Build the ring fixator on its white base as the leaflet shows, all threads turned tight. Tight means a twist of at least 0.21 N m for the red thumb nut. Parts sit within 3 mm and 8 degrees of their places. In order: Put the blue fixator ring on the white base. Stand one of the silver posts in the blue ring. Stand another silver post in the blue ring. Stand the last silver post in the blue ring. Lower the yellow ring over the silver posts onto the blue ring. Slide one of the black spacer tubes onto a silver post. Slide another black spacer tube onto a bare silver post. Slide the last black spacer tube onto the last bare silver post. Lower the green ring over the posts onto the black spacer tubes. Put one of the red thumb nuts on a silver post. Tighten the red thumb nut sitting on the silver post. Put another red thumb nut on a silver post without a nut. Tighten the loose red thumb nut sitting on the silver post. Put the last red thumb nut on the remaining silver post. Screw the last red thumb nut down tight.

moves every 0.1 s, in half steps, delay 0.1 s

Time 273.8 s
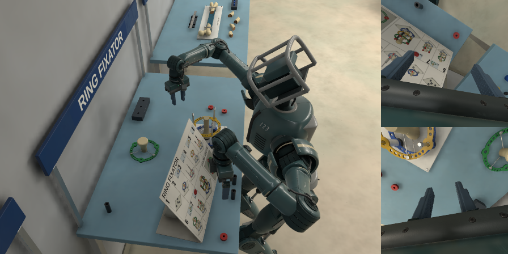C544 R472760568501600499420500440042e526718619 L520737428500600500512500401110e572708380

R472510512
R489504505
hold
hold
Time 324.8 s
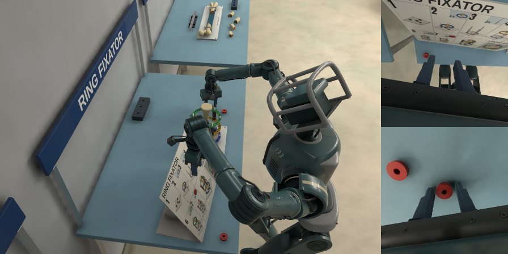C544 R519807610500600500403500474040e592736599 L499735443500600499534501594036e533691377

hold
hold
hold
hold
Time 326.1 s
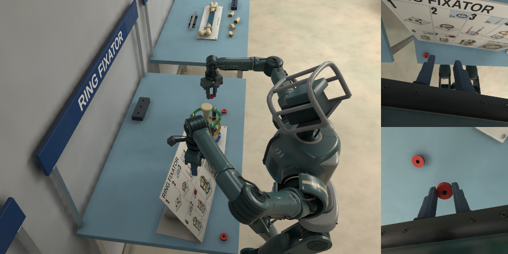C544 R520779603499600501418499443028e596731599 L499735443500600499534501594036e532691377

R502426419497434500500
R503436411498434501500
R505444404500434500500
R505452401499434498500
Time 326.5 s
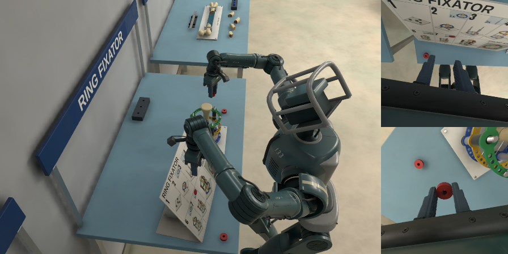C544 R521763581499600500460499408028e594727598 L499735443500600499534501594036e532691377

R504456402499436498500e474474491
R503460408497442500500e475470489
R504470431497456500500
R502480456500472500500
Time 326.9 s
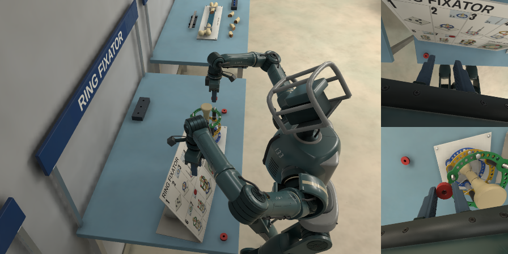C544 R522756566499600498495498400028e588722596 L499735443500600499534501594036e532691377

R500492482500486500500
R499498493
hold
hold
R498512504
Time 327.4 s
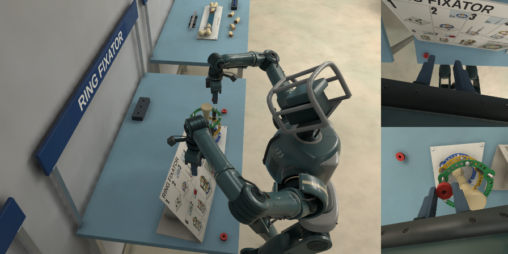C544 R522755563499600498501498400028e587721596 L499735443500600499534501594036e533691377

R498524504
R498538504
R500544503503500500500
R500540500
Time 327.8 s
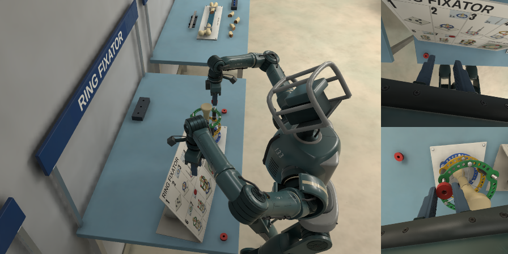C544 R522761564499600499501499400028e588724597 L499735443500600499534501594036e533691377

R500530500
R500522500
R500516500
R500510500
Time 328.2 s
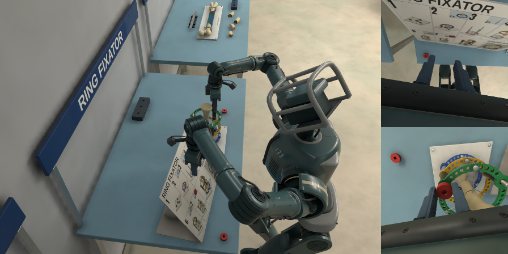C544 R522767564499600499501499400028e588725597 L499735443500600499534501594036e533691377

hold
hold
R498502501498548501500
R498502501497596500500e506494500
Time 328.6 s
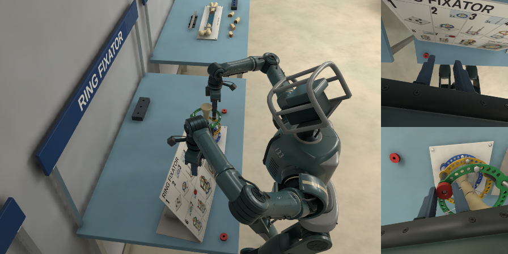C544 R522767564499600500488499401028e589726597 L499735443500600499534501594036e532691377

R500504500497616500500
R500502500499616498500
R500502500500616500500
R498502501498616501500e502494499
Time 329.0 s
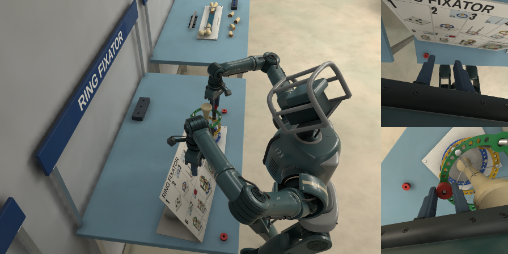C544 R522767564499600500418499443028e589725597 L499735443500600499534501594036e532691377

R498502501498616501500
R498502501497616500500
R498502501498616501500
R500502500498618501500e502494499
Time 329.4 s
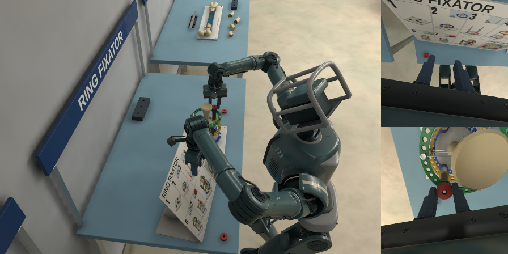C544 R522767564499600499401499513028e589724597 L499735443500600499534501594036e532691377

R500502500498616501500
R498502501499616498500
R498502501499616498500
R500502500500616500500e502492499
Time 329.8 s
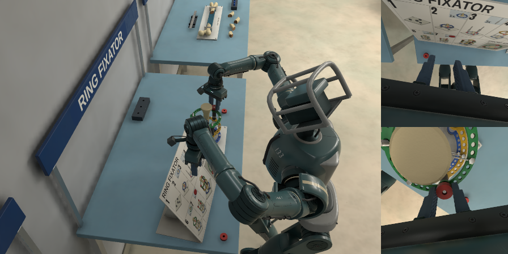C544 R522767564499600499444500583028e589723597 L499735443500600499534501594036e532691377

R500502500498616501500
R500502500497616500500
R500502500497616500500
R500502500497616500500e500492497
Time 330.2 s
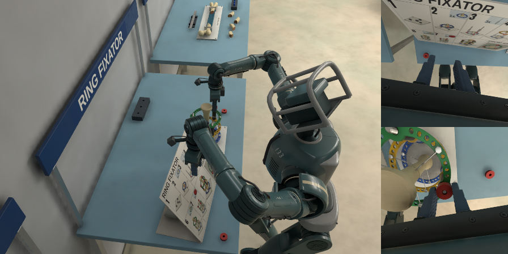C544 R522768564499600500526501597028e589722597 L499735443500600499534501594036e532691377

R500502500498616501500
R500502500498616501500
R498502501497616500500
R498502501497616500500e502492499
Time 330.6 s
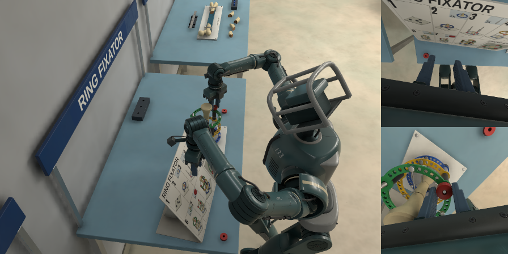C544 R522768564499600500590501544028e590721596 L499735443500600499534501594036e533691377

R500502500498616501500
R500502500500616500500
R498502501497616500500
R498502501498600501510e504494499
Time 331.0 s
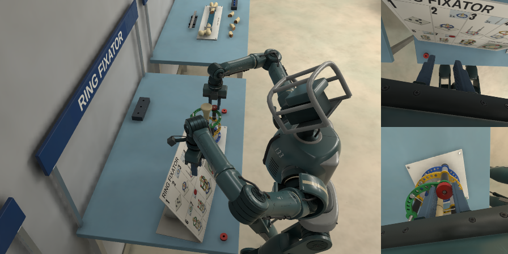C544 R522768564499600499588500453028e590720596 L499735443500600499534501594036e532691377

R500502500500520500509
R500502500500432500500
R500500500500386500500
R500500500501378502500
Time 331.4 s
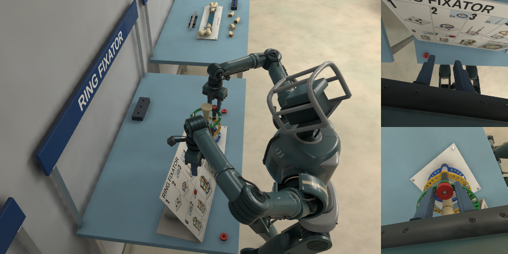C544 R522768564499600499594500467037e590720596 L499735443500600499534501594036e532691377

R500500500501380502500e500500500
R500500500501378502500
R500498500503378500500
R500500500503378500500
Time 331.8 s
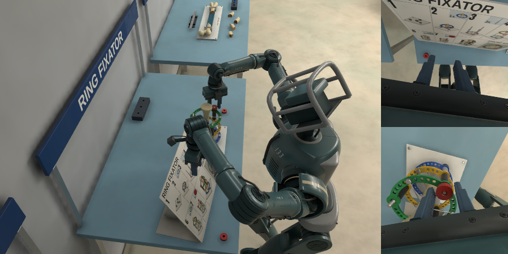C544 R522768564499600499585501552037e590721596 L499735443500600499534501594036e532691377

R500500500502378499500e497502500
R500500500500378500500
R499500498500378500500
R500500500501378502500e500502500
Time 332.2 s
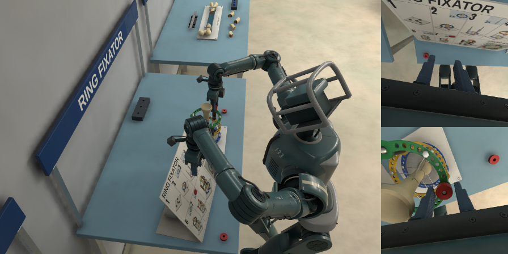C544 R522768564499600499513501599037e589723597 L499735443500600499534501594036e532691377

R500500500501378502500
R500500500500380500500
R500500500502378499500
R500500500501378502500e500502500
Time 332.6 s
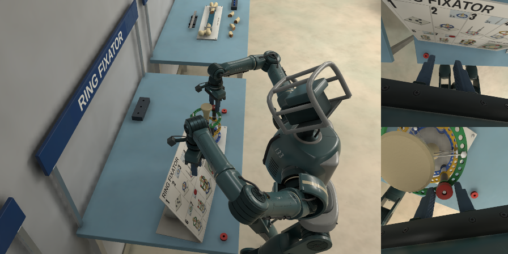C544 R522768564499600499431500573037e589724597 L499735443500600499534501594036e533691377

R500500500501378502500
R500500500500378500500
R500500500502380499500
R500500500503380500500e500500500
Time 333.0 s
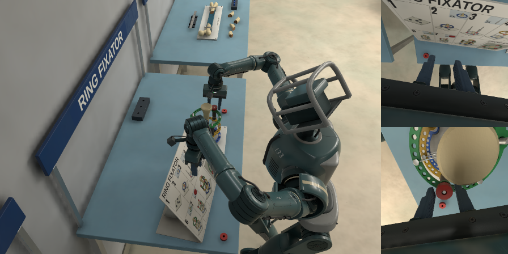C544 R522768564499600499400499492037e589725597 L499735443500600499534501594036e533691377

R500500500501378502500
R500500500500378500500
R500500500502378499500
R500500500503378500500e500500500
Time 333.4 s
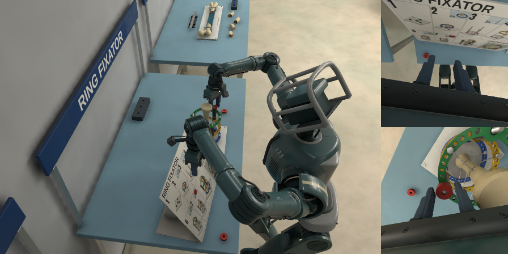C544 R522768564499600499443499418037e589725597 L499735443500600499534501594036e533691377

R500500500501378502500
R500500500500394500463
R498500501500476500500
R500500500500566500500e499494498
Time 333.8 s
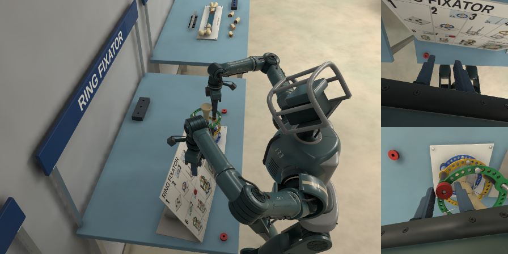C544 R522768564499600499517499401031e589726597 L499735443500600499534501594036e533691377

R500500500500612500500
R500500500499622498500
R500500500497622500500e502494499
R500500500497622500500
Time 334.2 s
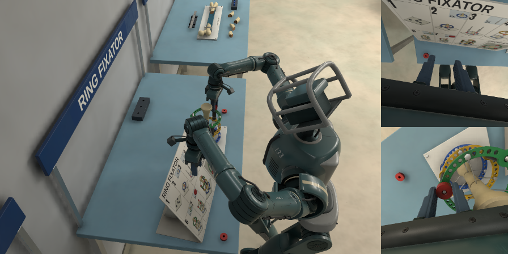C544 R522768564499600500442499418029e589725597 L499735443500600499534501594036e533691377

R500500500498622501500
R499500498498622501500
R499500498498622501500e503496500
R499500498498622501500
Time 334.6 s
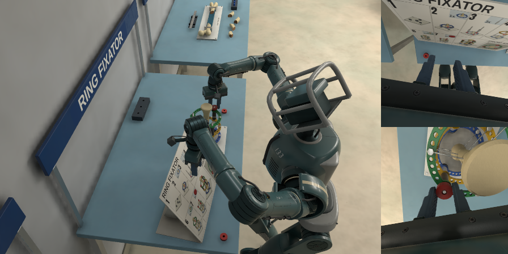C544 R522768564499600500400499494029e589724597 L499735443500600499534501594036e533691377

R500500500498622501500
R498500501498622501500e504492499
R498500501498622501500
R499500498498622501500
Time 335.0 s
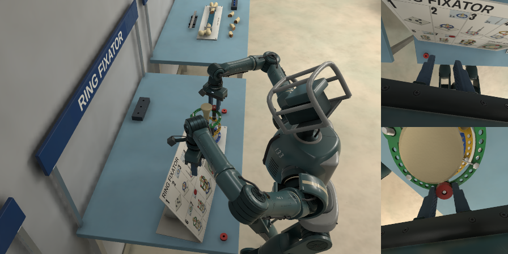C544 R522768564499600499432500574029e589723597 L499735443500600499534501594036e533691377

R499500498498622501500
R500500500500622500500e502492499
R500500500499622498500
R500500500497622500500
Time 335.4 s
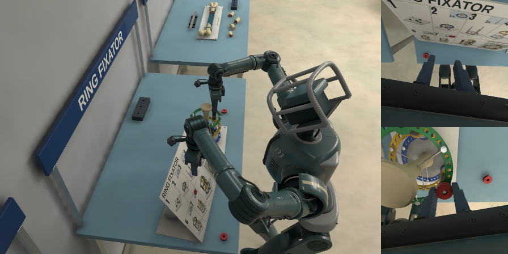C544 R522768564499600500526500597029e589722596 L499735443500600499534501594036e533691377

R500500500498622501500
R500500500498622501500e502494499
R499500498497622500500
R500500500497622500500
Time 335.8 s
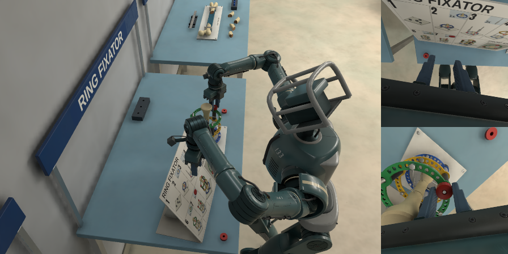C544 R522768564499600500587501550029e590721596 L499735443500600499534501594036e532691377

R498500501498622501500e504492499
R498500501498622501500
R500500500498622501500
R500500500498614501500
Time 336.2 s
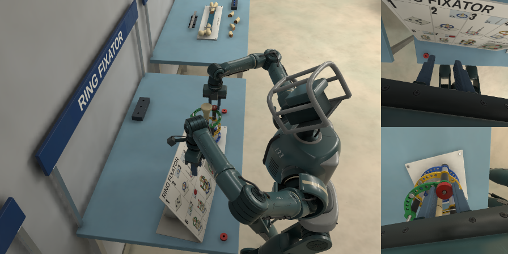C544 R522768564499600499589500454029e590720596 L499735443500600499534501594036e532691377

R500500500500572500500
R500500500500528500500
hold
hold
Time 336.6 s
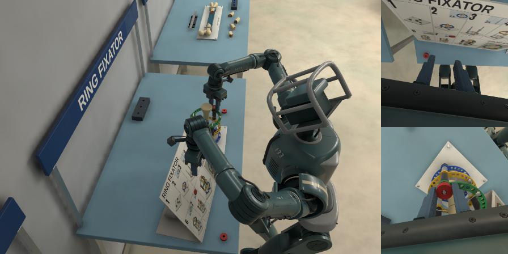C544 R522768564499600500570500428029e590720596 L499735443500600499534501594036e532691377

R500500500500450500510e502496499
R500500500500400500508
R500498500500380500500
R500500500503380500500
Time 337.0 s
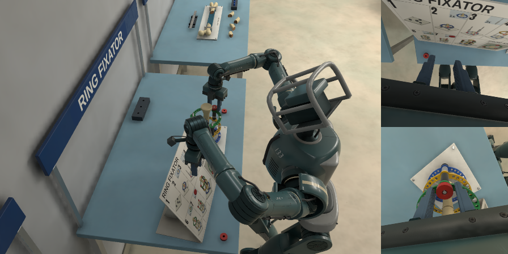C544 R522768564499600499594500467037e590720596 L499735443500600499534501594036e533691377

R498500501501380502500e500498500
R500500500501378502500
R500500500501378502500
R500502500502378499500
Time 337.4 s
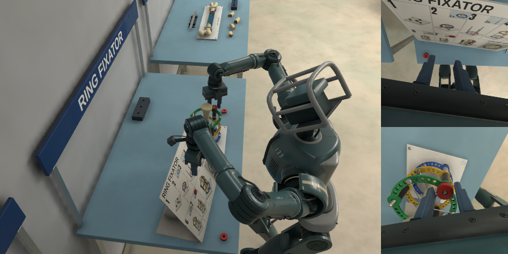C544 R522768564499600499585501552037e590721596 L499735443500600499534501594036e532691377

R500500500502380499500
R500498500501380502500e500502500
R500500500501378502500
R500500500501378502500
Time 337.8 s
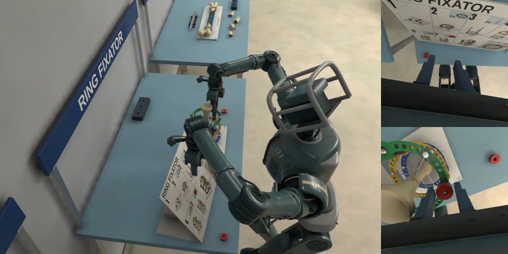C544 R522768564499600499514501599037e590722597 L499735443500600499534501594036e532691377

R500502500502378499500
R500500500502378499500e500498500
R500500500501378502500
R500498500501378502500
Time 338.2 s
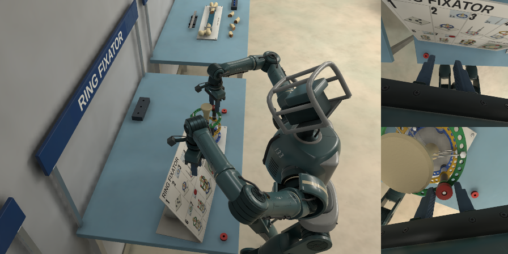C544 R522768564499600500432500573037e589723597 L499735443500600499534501594036e532691377

R500500500500378500500
R500500500502380499500
R500502500502380499500e500500500
R500500500501380502500
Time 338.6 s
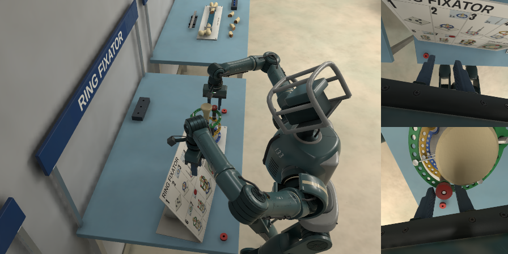C544 R522768564499600500400499493037e589724597 L499735443500600499534501594036e533691377

R500498500501378502500
R500500500502378499500
R500502500502378499500e497500500
R500500500500378500500
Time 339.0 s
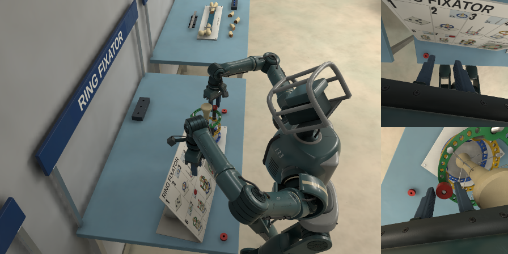C544 R522768564499600499443499418037e589725597 L499735443500600499534501594036e533691377

R500500500501380502500
R500500500501396502463
R500500500500476500500e499496498
R500500500499566498500
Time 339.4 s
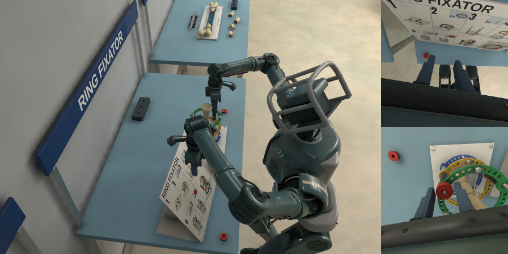C544 R522768564499600499515499401030e589726597 L499735443500600499534501594036e532691377

R500500500499612498500
R500500500499622498500
R500500500498622501500e502494499
R500500500498622501500
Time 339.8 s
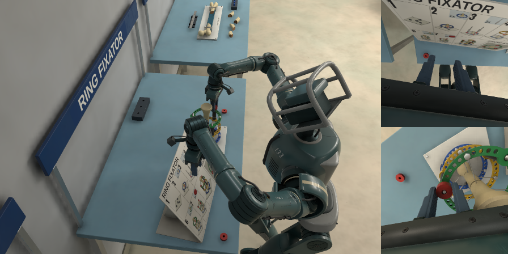C544 R522768564499600499441499419029e589725597 L499735443500600499534501594036e532691377

R500500500498622501500
R499500498497624500500e502494499
R499500498497622500500
R499500498498622501500
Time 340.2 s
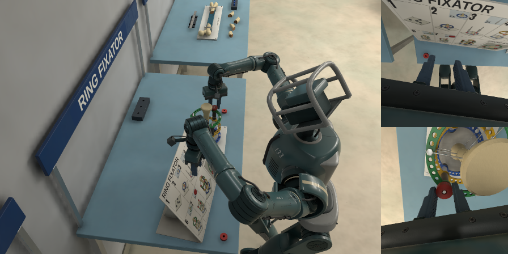C544 R522768564499600500400499496029e589724597 L499735443500600499534501594036e533691377

R500500500498622501500
R500500500498622501500e506494500
R500500500498622501500
R499500498500622500500
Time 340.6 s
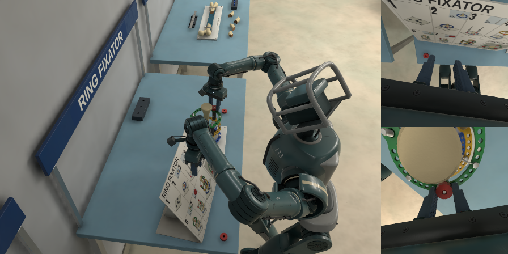C544 R522768564499600499434500575029e590723597 L499735443500600499534501594036e533691377

R497500500500622500500
R498500501500620500500e502492499
R500500500498622501500
R500500500498622501500
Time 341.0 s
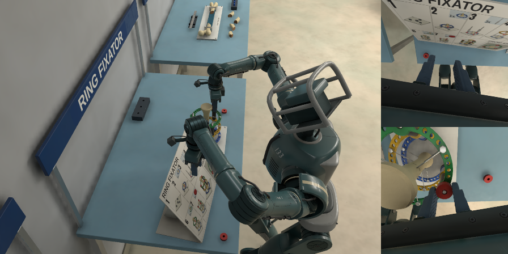C544 R522768564499600500517500599029e590722596 L499735443500600499534501594036e533691377

R500500500497622500500e502492499
R500500500497622500500
R500500500497622500500
R500500500497622500500
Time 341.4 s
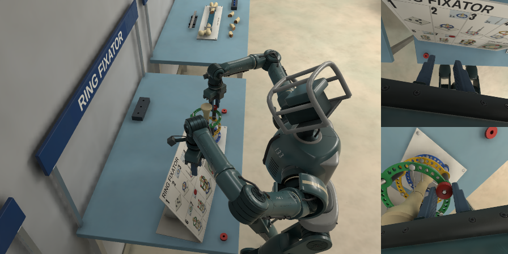C544 R522768564499600500587501549028e590721596 L499735443500600499534501594036e532691377

R500500500497622500500e500492497
R500500500500620500500
R500500500500622500500
R498500501500606500510
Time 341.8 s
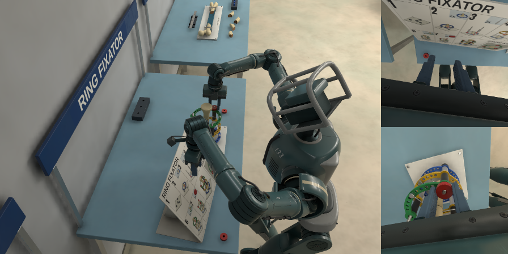C544 R522768564499600500588501453028e590720596 L499735443500600499534501594036e532691377

R498500501500524500508
R500500500500434500500e500500500
R500502500500388500500
R500500500500378500500
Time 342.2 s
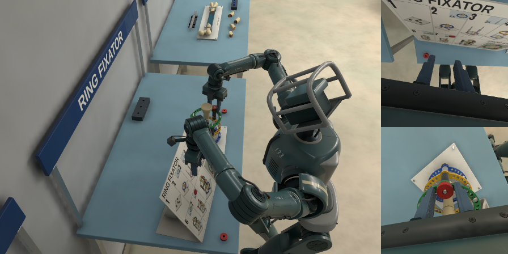C544 R522768564499600499594500465036e590720596 L499735443500600499534501594036e532691377

R500500500501378502500e500502500
R500500500501378502500
R500500500503378500500
R500500500502378499500
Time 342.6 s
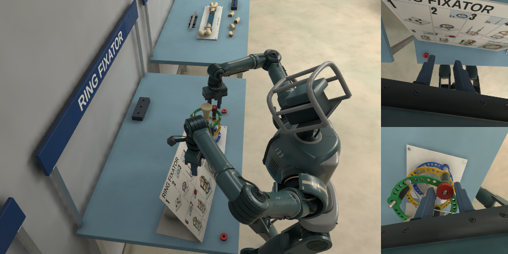C544 R522768564499600499586501551036e590721596 L499735443500600499534501594036e533691377

R500500500500378500500e500502500
R500500500500378500500
R500500500501378502500
R500500500501378502500
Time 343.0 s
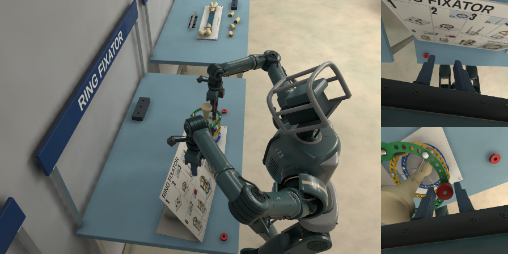C544 R522768564499600499504501600036e589722597 L499735443500600499534501594036e533691377

R500500500501378502500e501504502
R500500500502378499500
R500500500502378499500
R500500500500378500500e504502502
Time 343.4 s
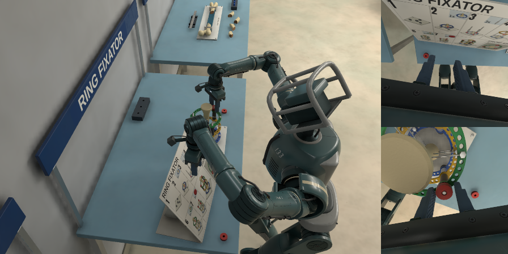C544 R522768564499600500432500574036e589724597 L499735443500600499534501594036e533691377

R500500500501378502500
R500500500501378502500
R500502500502378499500
R500500500502380499500e500498500
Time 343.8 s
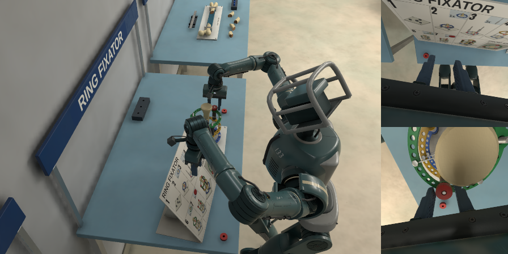C544 R522768564499600499400499493036e589725597 L499735443500600499534501594036e533691377

R500500500501378502500
R500500500501378502500
R501500502502380499500
R500500500502378499500
